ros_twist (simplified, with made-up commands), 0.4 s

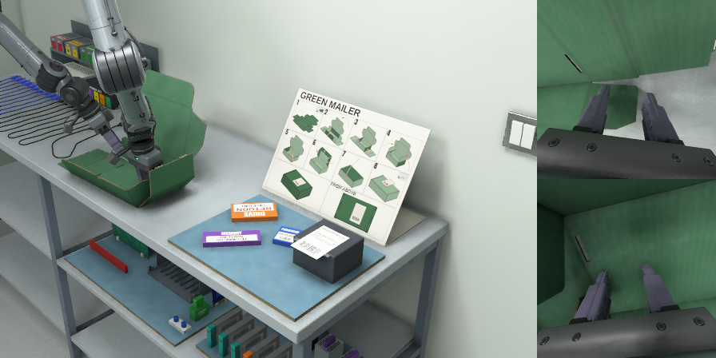R 205 -153 866, 13 2 -99, -19 98 0, 44. L 229 120 888, 43 -24 -87, 30 95 -11, 45. Base. Camera -453 -1580 1701, 53 71 -47, 80 -60 1

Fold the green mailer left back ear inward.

right_twist: {linear: {x: 0.000, y: 0.000, z: 0.000}, angular: {x: 0.00, y: 0.00, z: 0.00}}
right_gripper: {position: 0.044}
left_twist: {linear: {x: -0.012, y: -0.029, z: 0.003}, angular: {x: 0.08, y: 0.04, z: 0.36}}
left_gripper: {position: 0.045}
cmd_vel: {linear: {x: 0.000, y: 0.000}, angular: {z: 0.000}}
